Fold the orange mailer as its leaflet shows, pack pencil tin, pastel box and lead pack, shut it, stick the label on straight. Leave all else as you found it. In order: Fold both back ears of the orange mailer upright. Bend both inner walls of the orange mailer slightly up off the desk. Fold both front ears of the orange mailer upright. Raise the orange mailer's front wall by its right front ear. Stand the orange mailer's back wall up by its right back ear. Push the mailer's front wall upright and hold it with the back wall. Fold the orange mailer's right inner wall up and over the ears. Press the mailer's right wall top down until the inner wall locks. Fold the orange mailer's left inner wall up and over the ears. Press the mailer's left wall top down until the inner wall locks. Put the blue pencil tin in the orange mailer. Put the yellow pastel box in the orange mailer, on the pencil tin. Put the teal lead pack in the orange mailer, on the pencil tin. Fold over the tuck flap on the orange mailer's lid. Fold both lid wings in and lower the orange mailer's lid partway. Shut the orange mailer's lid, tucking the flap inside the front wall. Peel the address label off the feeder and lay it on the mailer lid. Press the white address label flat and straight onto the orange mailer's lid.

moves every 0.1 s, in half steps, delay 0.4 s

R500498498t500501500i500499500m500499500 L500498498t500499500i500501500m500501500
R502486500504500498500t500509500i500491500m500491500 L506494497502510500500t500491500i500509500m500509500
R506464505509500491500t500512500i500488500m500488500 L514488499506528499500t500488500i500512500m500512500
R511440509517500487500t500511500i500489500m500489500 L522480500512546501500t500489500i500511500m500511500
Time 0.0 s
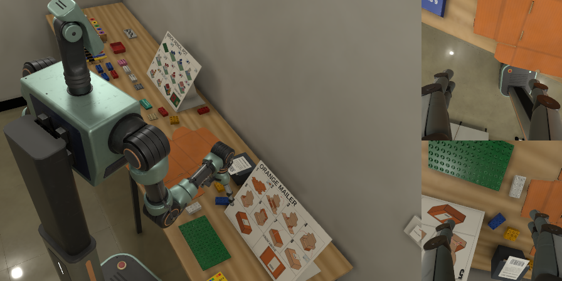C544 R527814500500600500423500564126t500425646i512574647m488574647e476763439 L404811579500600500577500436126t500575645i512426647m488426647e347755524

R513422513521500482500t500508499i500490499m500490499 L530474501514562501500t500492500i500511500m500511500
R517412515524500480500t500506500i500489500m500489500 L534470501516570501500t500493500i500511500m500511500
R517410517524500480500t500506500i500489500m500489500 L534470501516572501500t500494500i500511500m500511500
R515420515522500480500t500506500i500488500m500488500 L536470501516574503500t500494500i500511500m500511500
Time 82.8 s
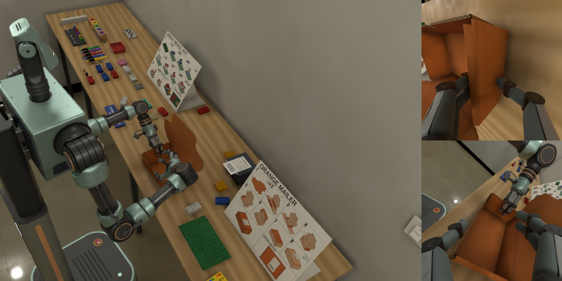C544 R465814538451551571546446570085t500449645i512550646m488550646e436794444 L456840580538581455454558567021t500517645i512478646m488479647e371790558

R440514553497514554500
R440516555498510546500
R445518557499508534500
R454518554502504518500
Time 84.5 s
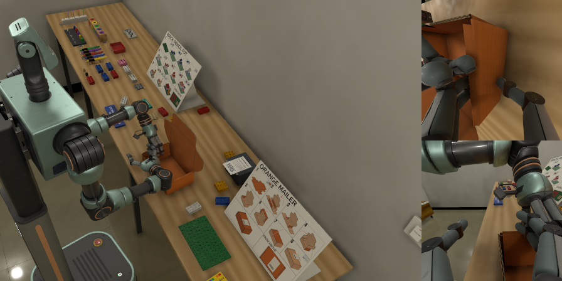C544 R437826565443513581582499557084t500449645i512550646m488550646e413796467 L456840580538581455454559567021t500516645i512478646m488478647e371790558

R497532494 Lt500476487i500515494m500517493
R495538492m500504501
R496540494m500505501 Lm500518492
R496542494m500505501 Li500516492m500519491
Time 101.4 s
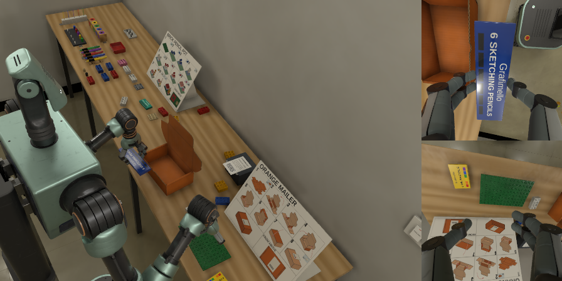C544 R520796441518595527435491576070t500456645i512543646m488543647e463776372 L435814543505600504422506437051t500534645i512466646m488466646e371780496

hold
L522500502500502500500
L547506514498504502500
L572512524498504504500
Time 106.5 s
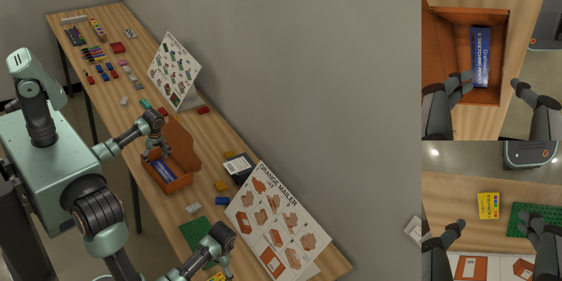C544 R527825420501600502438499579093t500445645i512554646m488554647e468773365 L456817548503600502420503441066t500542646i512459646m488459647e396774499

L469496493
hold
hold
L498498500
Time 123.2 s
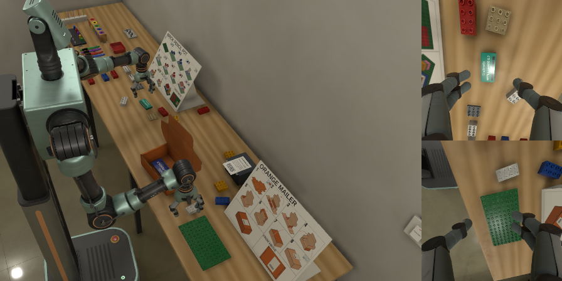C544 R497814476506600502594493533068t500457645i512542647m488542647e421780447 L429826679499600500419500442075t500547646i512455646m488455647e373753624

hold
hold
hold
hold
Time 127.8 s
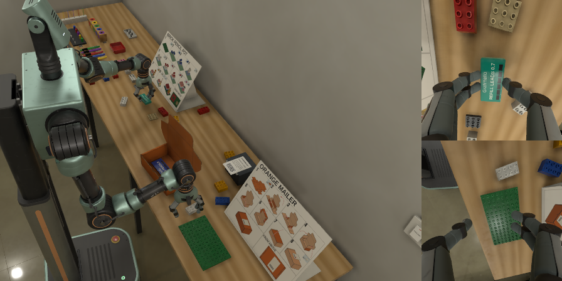C544 R496814476507600502594493533068t500457645i512542647m488542647e422780448 L428833681500600500419500441035t500526645i512474646m488474647e379754622

L498486402500508498500
L498492400500508498500
L500492400498508498500
L500492402498508498500
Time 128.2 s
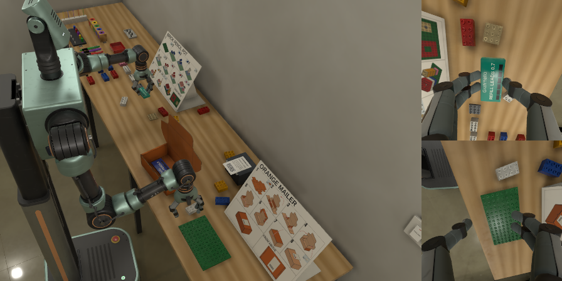C544 R496814476507600502594493533068t500457645i512542647m488542647e422780448 L428819671501600501417501444035t500526645i512474646m488474647e364751625

L498494404500508498500
L498494404500508498500
L498492400500508498500
L498492402500508498500
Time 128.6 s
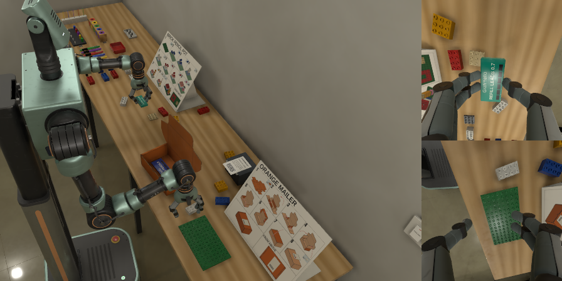C544 R496814476507600502594493533068t500457645i512542647m488542647e422780448 L428817649502600501414502450035t500526645i512474646m488474647e353751623

L498494402500510498500
L498494404500510498500
L498494404500508498500
L498494404502508500500
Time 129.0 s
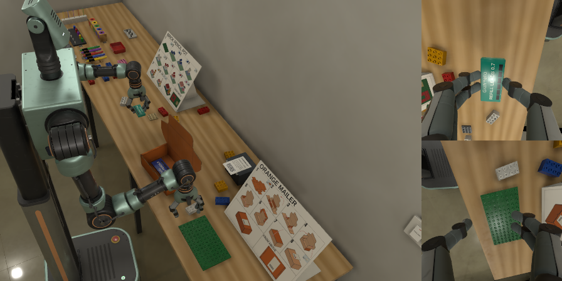C544 R496814476507600502594493533068t500457645i512542647m488542647e422780448 L428816628504600502411504455035t500526645i512474646m488474647e347755617

L498494402502508500500
L498492406500508498500
L497494422500506498500
L497496442500504500500
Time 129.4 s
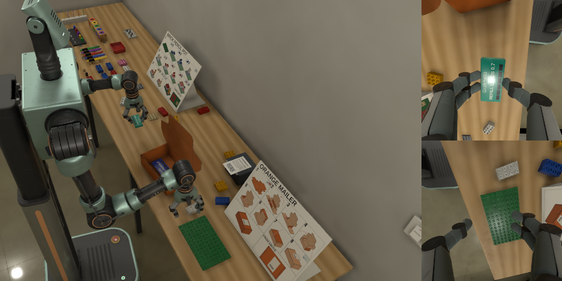C544 R496814476507600502594493533068t500457645i512542647m488542647e422780448 L428815608505600502408506461035t500526645i512474646m488474647e346767602

L497498468
L499500492500502500500
L498500500
hold
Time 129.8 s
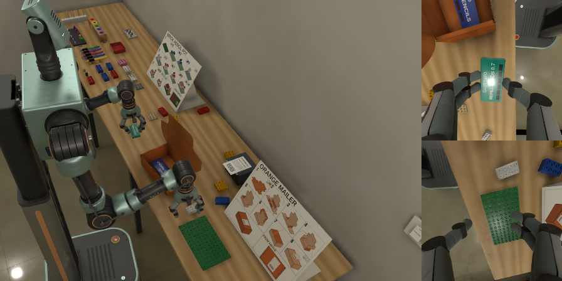C544 R496814475507600502594493533068t500457645i512542647m488542647e422780448 L428814589507600502406507466035t500526645i512474646m488474647e349778573

L498498500 B500499501
B500493505
B499482513
B498469523
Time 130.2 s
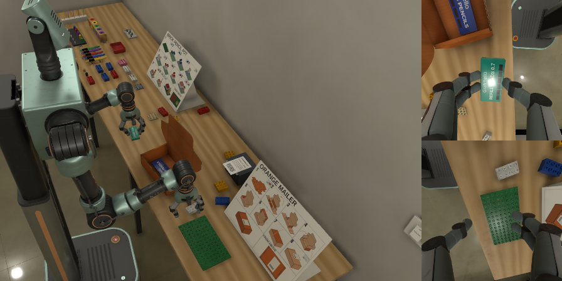C544 R496814476507600502594493533068t500457645i512542647m488542647e422780448 L428814587506600502406507467035t500526645i512474646m488474647e351779565

B498457532
B499448539
B499442544
B499439547
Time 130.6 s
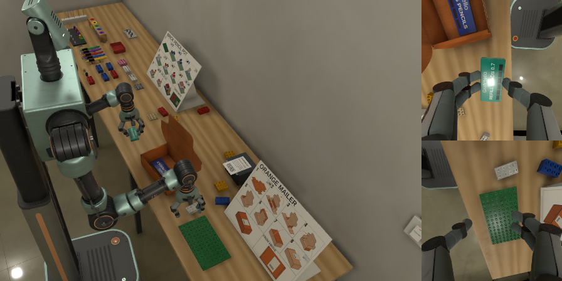C544 R498814475507600501593493536068t500457645i512542647m488542647e424780445 L427814585506600502407507464035t500526645i512474646m488474647e351779561

B499436549
B499438547
B499442545
B499449540
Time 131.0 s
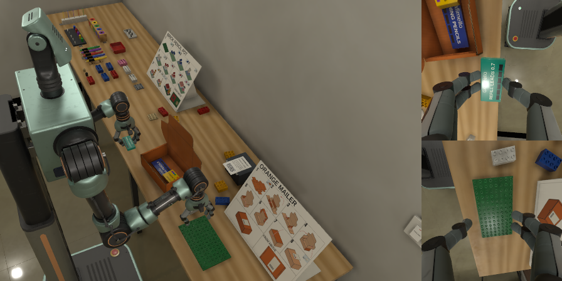C544 R508814467506600503588493547068t500457645i512542647m488542647e437780431 L424814567506600503412507453035t500526645i512474646m488474647e351779538

B499458532
B499470523
B499483513
hold
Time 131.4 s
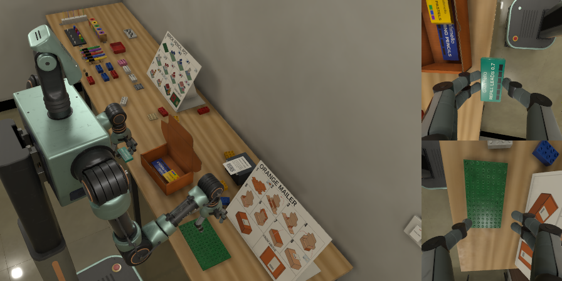C544 R521814462506600504581493559068t500457645i512542647m488542647e455780416 L423814549506600504419507441035t500526645i512474646m488474647e355779509

hold
hold
hold
hold
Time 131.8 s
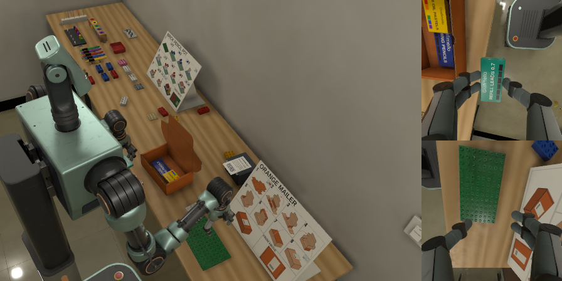C544 R527814460505600504577493563068t500457645i512542647m488542647e466780409 L425814541505600504423507437035t500526645i512474646m488474647e359779495

hold
hold
hold
L517502511
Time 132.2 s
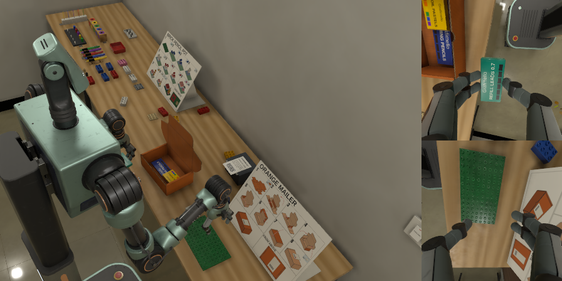C544 R526814461506600504577493563068t500457645i512542647m488542647e466780409 L423814542505600504423507437035t500526645i512474646m488474647e359779495

L538506521498502502500
L559508531
L576510540498502502500
L582512543498504504500
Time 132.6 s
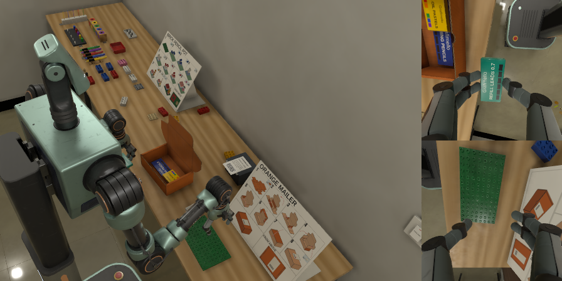C544 R526814460506600504577493563068t500457645i512542647m488542647e466780409 L424814542505600504423507437035t500526645i512474646m488474647e359779495

L580512543498504504500
L578512544498504502500
L574510542498502502500
L563508535
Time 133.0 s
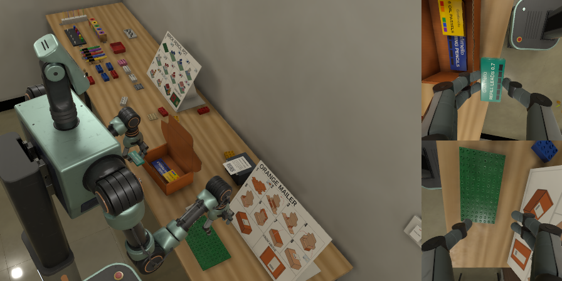C544 R526814460506600504577493563068t500457645i512542647m488542647e466780409 L438817549503600502422504438035t500526645i512474646m488474647e374781499

L546506526500502500500
L523502514
hold
L498498498
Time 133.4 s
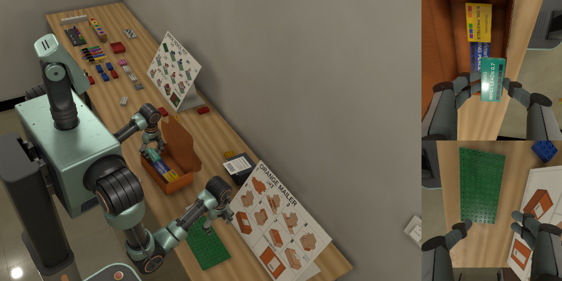C544 R526814460506600504577493563068t500457645i512542647m488542647e466780409 L455819559500600500420500440035t500526645i512474646m488474647e393779508

hold
hold
hold
hold
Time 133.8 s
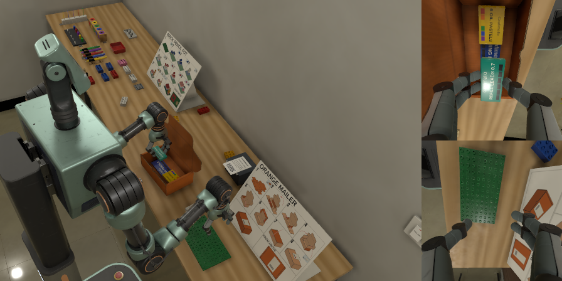C544 R526814460506600504577493563068t500457645i512542647m488542647e466780408 L460820562500600500420500440035t500526645i512474646m488474647e399777512

hold
L496500500
hold
hold
hold
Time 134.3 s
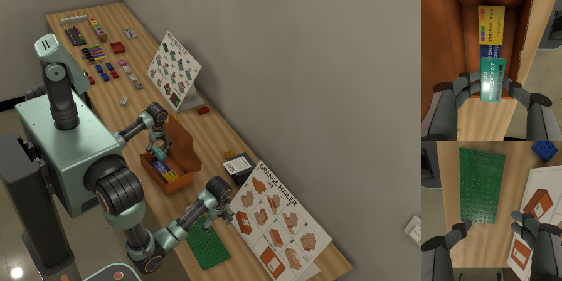C544 R526814460506600504577493563068t500457645i512542647m488542647e466780408 L460820562500600500420500440035t500526645i512474646m488474647e399777512

L504508504
L508522505
L508538505
L508550503
L504556502
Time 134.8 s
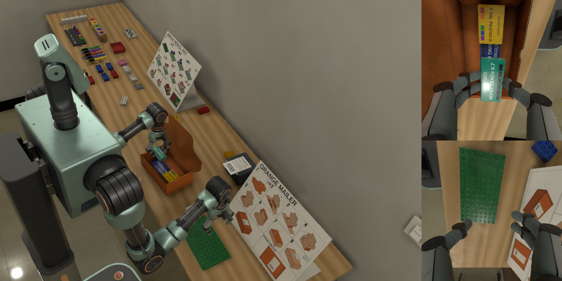C544 R526814460506600504577493563068t500457645i512542647m488542647e466780408 L460821562500600500420500440035t500526645i512474646m488474647e399777512

L500556498
L498544498
L498532498
L498520500
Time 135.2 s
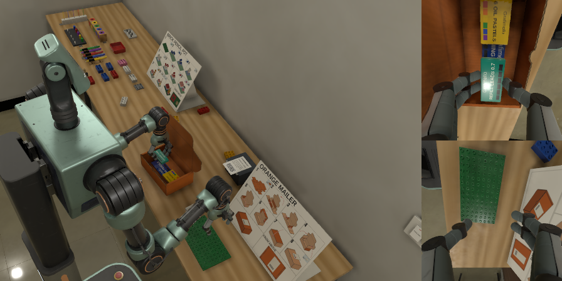C544 R526814460506600504577493563068t500457645i512542647m488542647e466780408 L462829563500600500420500440035t500526645i512474646m488474647e400777513

L498514500
hold
hold
hold
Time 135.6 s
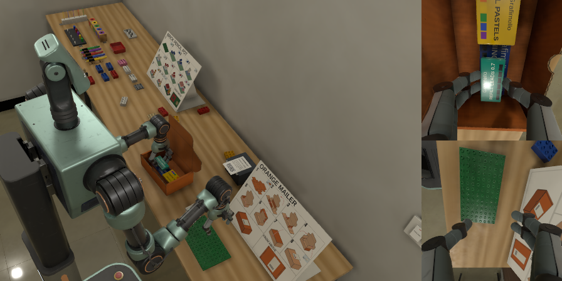C544 R526814460506600504577493563068t500457645i512542647m488542647e466780408 L462839563500600500420500440035t500526645i512474646m488474647e400777513

R495492506511502509500t500504500i500496500m500496500 Lt500492498i500507498m500507498
R489486513524502518500t500505500i500495500m500495500 L498496498t500497500i500502500m500502500
R485478517534502525500t500505500i500495500 L498480496t500501500i500499500m500499500
R482474520543504532500t500505500i500495500m500495500 L498458496t500502500i500498500m500498500
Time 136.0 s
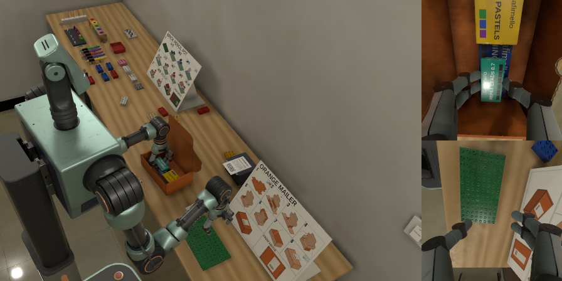C544 R526814460506600504577493563068t500457645i512542647m488542647e466780408 L462841563500600500420500440035t500526645i512475646m488475647e400777513

R478472524547504536500t500505500i500495500m500495500 L494434495t500503500i500497500m500497500
R476472524547504538500t500502500i500498500m500498500 L489418491498500498500t500504500i500496500m500496500
R476472526549504538500t500506499i500495499m500495499 L487414483487498489500t500505500i500494500m500494500
R476472528549506538500t500502500i500499500m500498500 L488420477472494478500
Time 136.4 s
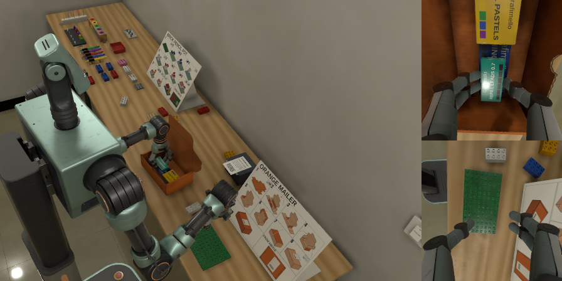C544 R524811464491597523579493561059t500461645i512538647m488538647e472779401 L462838563500600500420500440038t500528646i512473647m488473647e399777513

R474474528549506538500t500506499i500496499m500495499 L490436473463492469500
R476474528547504536500t500499500i500500501m500501500 L492452473459494463500
R480478522539504531500m500501500 L493462470457494462500t500501500
R483484517530504524500 L495464470455492462500
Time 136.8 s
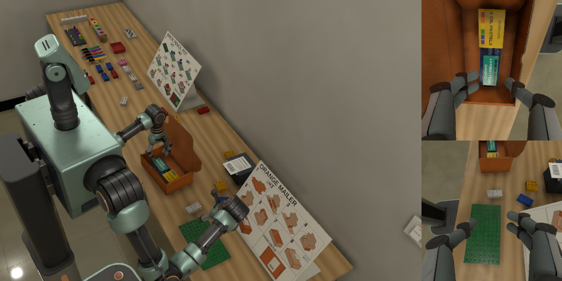C544 R518805470467577555583495556050t500466645i512533646m488533647e481773385 L460821560507600494421501439047t500533646i512469647m488469647e397778513

R489490511519502512500 L497466470455490462500
L497466470455490462500
L495468470455492462500
L495470468457492462500
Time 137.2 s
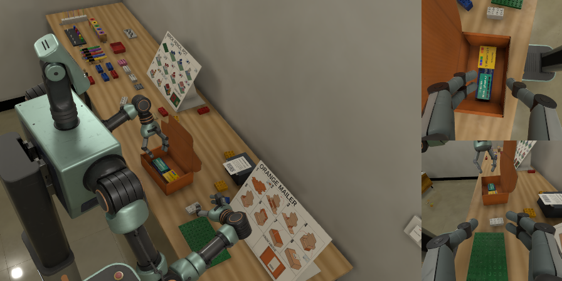C544 R514799476454547575585500552049t500467645i512533647m488533646e481771380 L460811553533588467424504435051t500534646i512467647m488467647e381777523

L498474474463492467500
L498480480472494476500
R500500498 L499488488485498487500
L499496494496500494500
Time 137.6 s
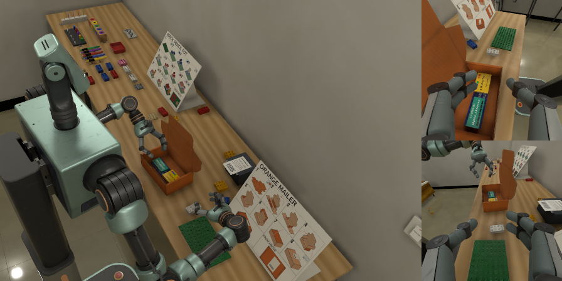C544 R513799477453541578586500552049t500466645i512533647m488533646e480772380 L460803546557560444429502429051t500534646i512467647m488467647e365774529

hold
L498498498
hold
hold
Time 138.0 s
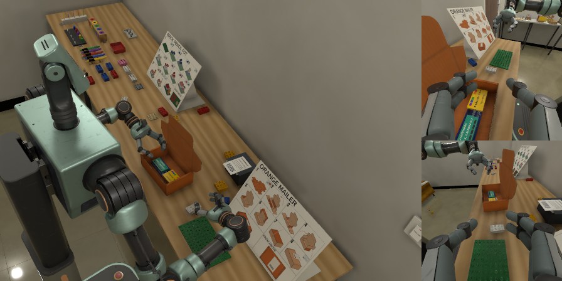C544 R513799477453541578586500552049t500466645i512533647m488533646e480772380 L460799542567541438432500427051t500534646i512467647m488467647e359773528

hold
R496498500
hold
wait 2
B500503500
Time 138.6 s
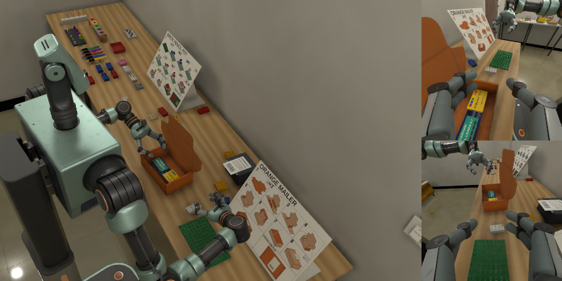C544 R513799477453541578586500552049t500466645i512533647m488533646e480772380 L460799542567540438432500427051t500534646i512467647m488467647e359773528

B501512498
B501526496
B502540495
B503551494
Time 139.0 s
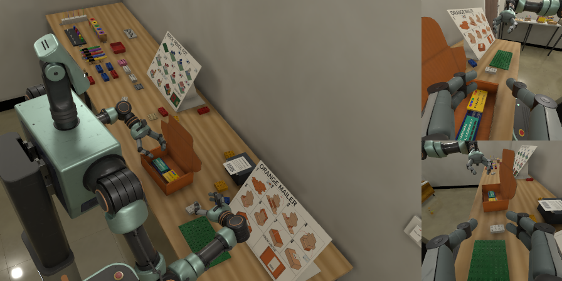C544 R513799478453541578586500552049t500466645i512533647m488533646e479772381 L460799542567541438432500427051t500534646i512467647m488467647e359773528

B503559493
B503561492
B503559492
B503553493
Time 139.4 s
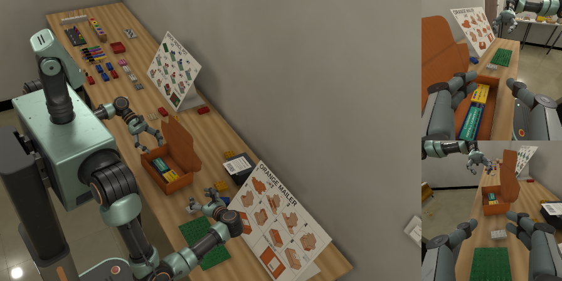C544 R506799486454540579586500551049t500466645i512533647m488533646e473772388 L454799551566541437431500428051t500534646i512467647m488467647e354773537

B502546494
B502533495
B501520497
hold
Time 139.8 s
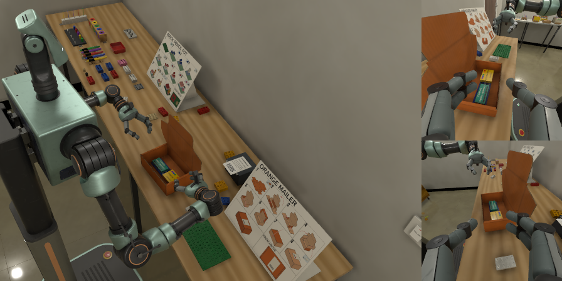C544 R491799506456541580587500549049t500466645i512533647m488533646e456772407 L440799572565540435429500429051t500534646i512467647m488467647e341773559

hold
hold
hold
hold
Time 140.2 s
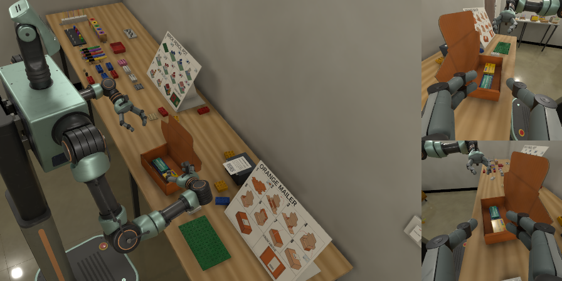C544 R483799515457541580588500548049t500466645i512533647m488533646e446772419 L434799582564540435429500430051t500534646i512467647m488467647e333773572

hold
hold
hold
hold
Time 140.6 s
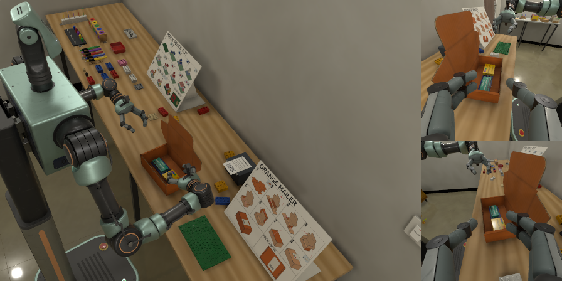C544 R485799513456540580588500548049t500466645i512533647m488533646e447772419 L435799580564541435429500430051t500534646i512467647m488467647e333773572

R513492513506498503500t500504500i500494499m500495500 L519490506494502495500t500495500i500505500m500505500
R529484532515494509500 L538484517487506489500
R545476552523490514500t500504500m500495500 L559478527481508484500t500495500i500505500m500505500
R555472562528488518500t500504500i500496500m500495500 L573472534476510480500t500495500i500505500m500505500
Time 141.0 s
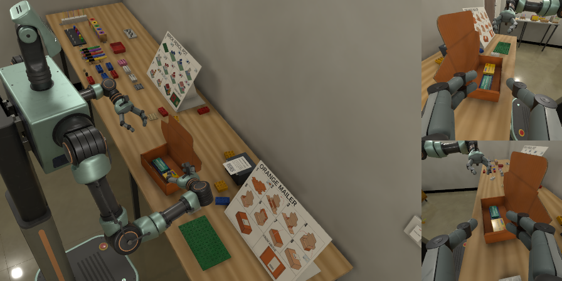C544 R484799514456541580588500548049t500466645i512533647m488533646e447772419 L435799581564541435429500430051t500534646i512467647m488467647e333773572

R556470564528488518500t500504500 L577468534476510478500t500498500i500502500m500502500
R551472558527490516500t500501500i500499500m500499500 L571468528476510480500t500499500m500501500
R542474551523492514500m500499500 L560472523478508482500t500497499i500502499m500502499
R533478539519492510500t500501500i500499500m500498500 L548478518485506485500t500499500i500501500m500501500
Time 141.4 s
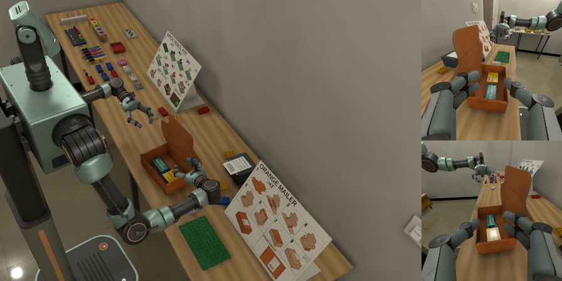C544 R491795522449526582585500552040t500470645i512527646m488528646e452773430 L444795585564526428425499433041t500530646i512471647m488471647e344774574

R520484524513496507500t500506499i500495499m500495499 L529484512491504491500t500497500i500502500m500502500
R505492510t500510497i500492498m500493498 L510492503t500494498i500505499m500505499
Rt500499500i500500501m500500501 L498498498500500500500t500499500i500501500m500501500
Rt500497501i500503501m500503501 Lt500501500
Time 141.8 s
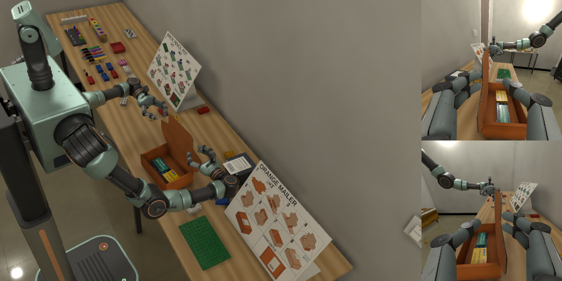C544 R502789535441504581581500559036t500472645i512526646m488525646e465768451 L460789592561504421421500439036t500526645i512474646m488474646e368769581

Lt500503501
hold
hold
hold
